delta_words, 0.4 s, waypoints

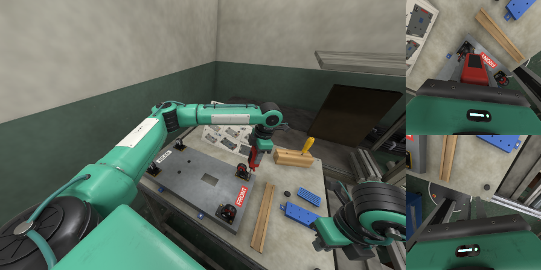R 320 458 115, 0 100 0, 100 0 -1, 13. L 229 432 419, 0 100 0, -2 0 -100, 42. Base. Camera 643, 0 60 80, 100 0 0

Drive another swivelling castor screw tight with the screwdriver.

R away 1 L left 1 down 10 tipaway 0 close 11 B500500500
